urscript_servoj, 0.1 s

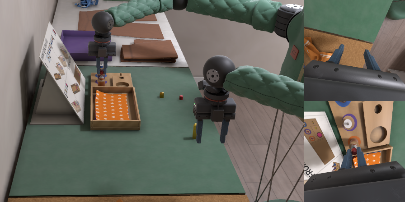R joints 92 48 -93 90 91 -87 -41, 863 -315 95, 0 0 -100, -99 12 0, 15. L joints 99 73 -92 118 -85 94 -52, 649 430 181, 0 0 -100, -99 11 0, 59. Torso joints 573. Camera 1134 1622 891, -22 -88 -43, -97 22 6
servoj([1.5974, 0.8423, -1.6317, 1.5749, 1.5832, -1.5223, -0.7213]) # right
rq_move(220) # right
servoj([1.7319, 1.2824, -1.6082, 2.0539, -1.4807, 1.6438, -0.9097]) # left
rq_move(118) # left
set_torso([0.573])

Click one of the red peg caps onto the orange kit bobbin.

servoj([1.5946, 0.8436, -1.6318, 1.5758, 1.5812, -1.5198, -0.7215]) # right
rq_move(254) # right
